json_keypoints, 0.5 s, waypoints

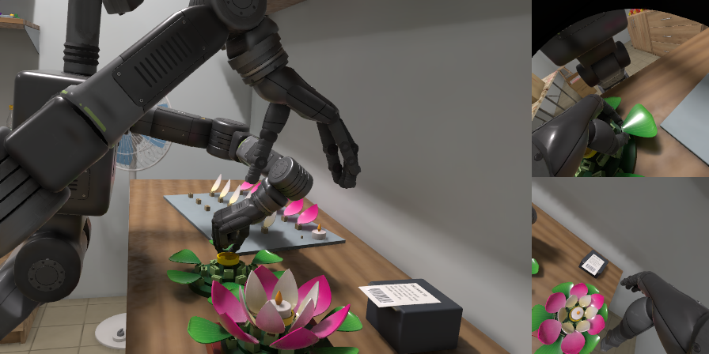R 329 -462 302, 0 0 -100, 100 0 0, 96, tips 15 -12 123, 21 106 124, 4 106 125, -13 107 122, -28 104 102. L 319 -50 45, -6 23 -97, 99 -10 -8, 1, tips 16 -35 124, 16 -57 125, 7 -45 63, -10 -43 56, -22 -42 51. Base. Camera 129 -1041 425, 26 94 -21, 97 -25 6
{"right": {"points": [329.5, -462.5, 422.1, 271.2, -462.4, 302.2, 387.2, -462.4, 301.9], "thumb": [15.0, -12.1, 123.1], "index": [21.1, 105.7, 124.2], "middle": [4.0, 106.3, 125.3], "ring": [-12.5, 106.7, 121.6], "little": [-28.1, 104.4, 102.2]}, "left": {"points": [326.1, -77.3, 161.3, 329.3, -50.7, 43.9, 308.7, -48.6, 45.6], "thumb": [15.6, -34.8, 123.5], "index": [16.0, -56.6, 125.0], "middle": [6.8, -44.6, 63.0], "ring": [-9.8, -43.0, 56.1], "little": [-22.0, -42.1, 50.9]}, "base": [0.0, 0.0, 0.000]}

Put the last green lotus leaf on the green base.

{"right": {"points": [329.5, -462.3, 422.1, 271.1, -462.4, 302.3, 387.1, -462.3, 301.9], "thumb": [14.9, -12.0, 123.1]}, "left": {"points": [325.7, -78.4, 155.5, 328.8, -51.7, 38.2, 309.0, -49.6, 39.8], "thumb": [17.1, -46.8, 119.5], "index": [17.6, -44.8, 121.0], "middle": [6.7, -44.6, 63.0], "ring": [-9.9, -43.2, 56.0], "little": [-21.6, -41.7, 51.2]}}
